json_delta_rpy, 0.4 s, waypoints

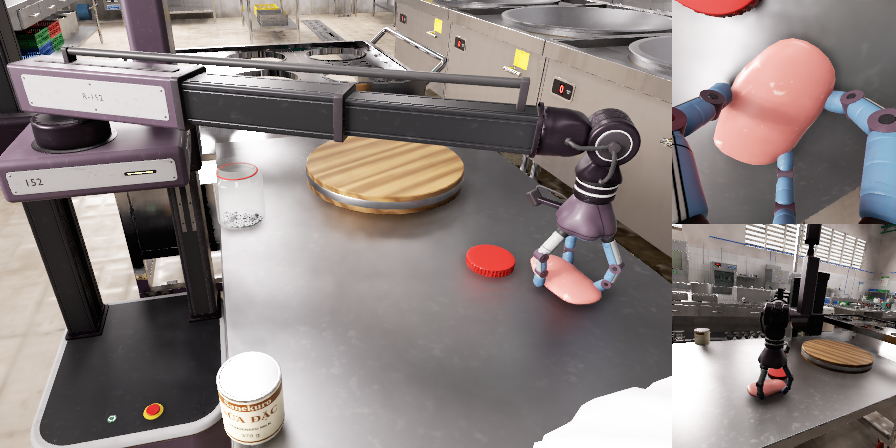R 539 853 20, 0 0 -100, -3 100 0, 84, tips 0 -58 146, 39 25 147, -38 24 146. Camera 1130 309 529, -84 19 -51, 22 98 0

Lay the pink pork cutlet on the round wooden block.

{"arm": {"position": {"x": -0.2, "y": -0.6, "z": 58.7}, "rotation": {"roll": -0.1, "pitch": -0.1, "yaw": 0.0}, "grip": 0.49, "thumb": {"thumb_x": 0.0, "thumb_y": 15.8, "thumb_z": -0.7}, "index": {"index_x": -12.0, "index_y": -13.0, "index_z": -3.0}, "middle": {"middle_x": 10.9, "middle_y": -10.5, "middle_z": -2.2}}}
